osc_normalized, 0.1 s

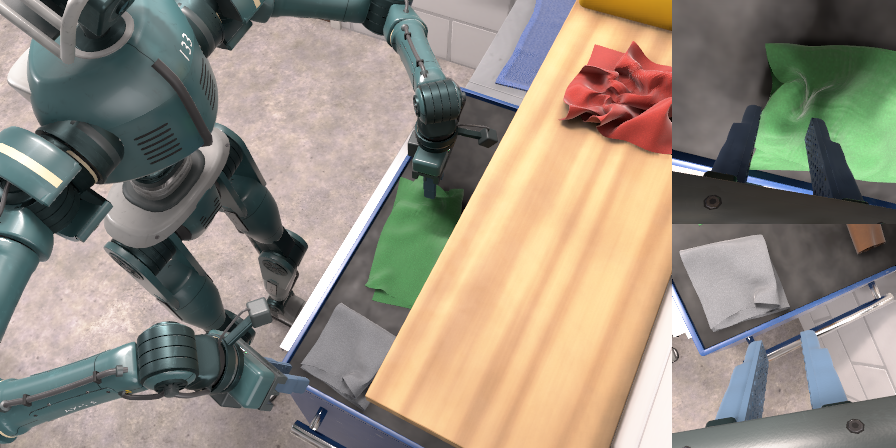R 471 -260 580, 36 36 -86, 93 -21 30, 27. L 467 195 426, 1 -6 -100, 13 -99 6, 36. Base. Camera 736 -403 1417, -34 39 -86, 86 49 -12

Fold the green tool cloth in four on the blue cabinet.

[0.000, 0.000, 0.000, 0.000, 0.000, 0.000, 0.51, 0.041, 0.025, 0.000, 0.007, 0.000, -0.007, 0.35, 0.000, 0.000, 0.000]
